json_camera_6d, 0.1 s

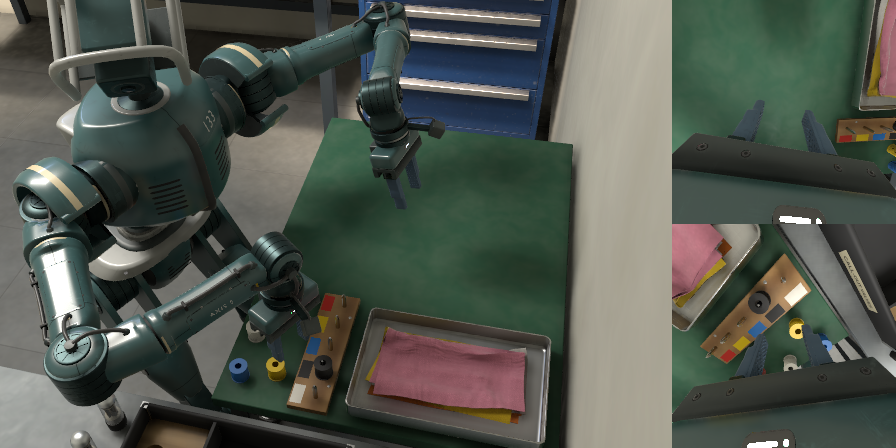R -75 198 1204, 5 71 70, -68 54 -49, 49. L 136 -60 1363, 28 77 58, -48 63 -61, 54. Base. Camera 1076, -6 -71 -70
{"right": {"position": [-0.075, 0.198, 1.204], "rotation": [0.727, 0.452, -0.517, -0.685, 0.537, -0.493], "gripper": 0.049}, "left": {"position": [0.136, -0.060, 1.363], "rotation": [0.832, 0.103, -0.545, -0.478, 0.633, -0.609], "gripper": 0.054}, "base": [0.000, 0.000, 0.000]}

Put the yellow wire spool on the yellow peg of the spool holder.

{"right": {"position": [-0.091, 0.206, 1.213], "rotation": [0.784, 0.403, -0.473, -0.619, 0.574, -0.536], "gripper": 0.049}, "left": {"position": [0.136, -0.060, 1.362], "rotation": [0.832, 0.103, -0.546, -0.478, 0.633, -0.609], "gripper": 0.054}, "base": [0.000, 0.000, 0.000]}
